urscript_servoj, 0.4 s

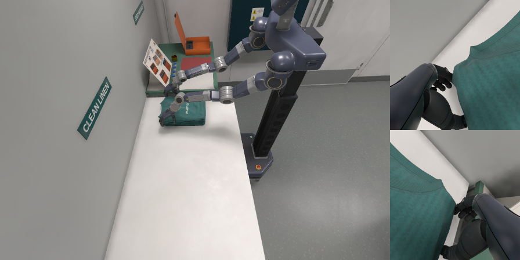R joints 4 53 -35 32 4 -48 23, 710 -187 56, -2 -17 -98, 100 -4 -1, 65, tips 15 7 124, 21 86 126, 4 87 125, -13 87 121, -26 83 111. L joints -21 54 30 28 -45 -46 18, 704 113 56, -2 17 -98, -100 -7 1, 64, tips 15 -8 125, 21 -86 126, 4 -87 126, -12 -87 122, -28 -89 109. Torso joints 674. Base. Camera 453 966 1030, 4 -62 -78, -100 -1 -5
servoj([0.0772, 0.9208, -0.6096, 0.5532, 0.0727, -0.8429, 0.4021]) # right
rq_move(83) # right
set_thumb([0.015, 0.007, 0.124]) # right
set_index([0.021, 0.086, 0.126]) # right
set_middle([0.004, 0.087, 0.125]) # right
set_ring([-0.013, 0.087, 0.121]) # right
set_little([-0.026, 0.083, 0.111]) # right
servoj([-0.3719, 0.9479, 0.5234, 0.4808, -0.7918, -0.7983, 0.3216]) # left
rq_move(86) # left
set_thumb([0.015, -0.008, 0.125]) # left
set_index([0.021, -0.086, 0.126]) # left
set_middle([0.004, -0.087, 0.126]) # left
set_ring([-0.012, -0.087, 0.122]) # left
set_little([-0.028, -0.089, 0.109]) # left
set_torso([0.674])
set_base([0.000, 0.000, 0.0000])

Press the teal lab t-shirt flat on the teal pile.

servoj([0.0567, 0.9253, -0.6103, 0.5469, 0.0633, -0.8486, 0.4249]) # right
rq_move(84) # right
set_thumb([0.015, 0.006, 0.124]) # right
set_index([0.022, 0.086, 0.126]) # right
set_middle([0.004, 0.086, 0.125]) # right
set_ring([-0.013, 0.086, 0.121]) # right
set_little([-0.027, 0.087, 0.109]) # right
servoj([-0.3802, 0.9682, 0.5073, 0.4367, -0.8165, -0.7944, 0.3735]) # left
set_thumb([0.014, -0.008, 0.124]) # left
set_ring([-0.012, -0.088, 0.122]) # left
set_base([0.000, 0.000, 0.0001])
